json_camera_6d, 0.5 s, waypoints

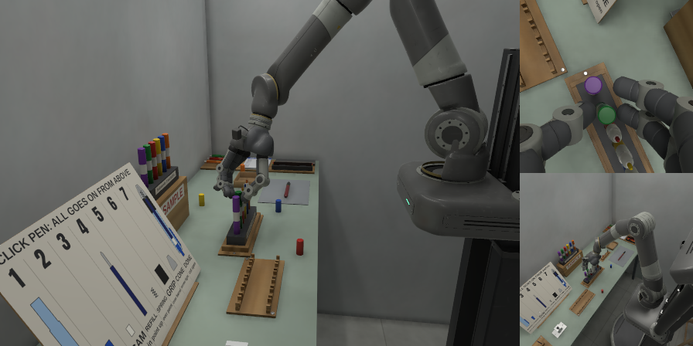R -53 50 1036, -29 96 -1, -81 -24 53, 21, tips 0 -23 176, 30 15 176, 0 21 179, -30 95 176. Base. Camera 522, -1 -95 -32
{"arm": {"position": [-0.053, 0.050, 1.036], "rotation": [-0.507, -0.161, -0.847, -0.813, -0.239, 0.532], "gripper": 0.021, "thumb": [0.000, -0.023, 0.176], "index": [0.030, 0.015, 0.176], "middle": [0.000, 0.021, 0.179], "ring": [-0.030, 0.095, 0.176]}, "base": [0.000, 0.000, 0.000]}

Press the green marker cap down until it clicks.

{"arm": {"position": [-0.064, 0.019, 1.034], "rotation": [-0.536, -0.166, -0.828, -0.804, -0.199, 0.561], "gripper": 0.032, "thumb": [0.000, -0.029, 0.175], "index": [0.030, 0.026, 0.178], "middle": [0.000, 0.027, 0.178], "ring": [-0.030, 0.123, 0.158]}, "base": [0.000, 0.000, 0.000]}
